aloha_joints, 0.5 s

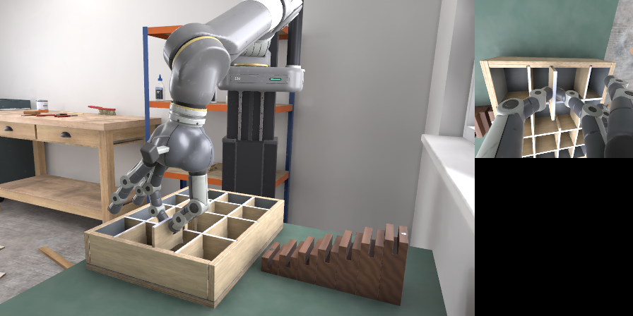R joints -17 83 -48 52 23 73 70, 770 -78 107, -5 -19 -98, -31 -93 19, 0, tips 0 -13 175, 30 98 175, 0 9 177, -30 97 176. Torso joints 911. Camera 1328 100 332, -98 -11 -19, -11 99 3
[-0.300, 1.451, -0.831, 0.905, 0.396, 1.272, 1.230, 0.00, 0.000, -0.013, 0.175, 0.030, 0.098, 0.175, 0.000, 0.009, 0.177, -0.030, 0.097, 0.176, 0.911]

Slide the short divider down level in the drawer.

[-0.303, 1.447, -0.820, 0.934, 0.427, 1.223, 1.234, 0.00, 0.000, 0.013, 0.161, 0.030, 0.095, 0.176, 0.000, -0.029, 0.153, -0.030, 0.096, 0.176, 0.911]
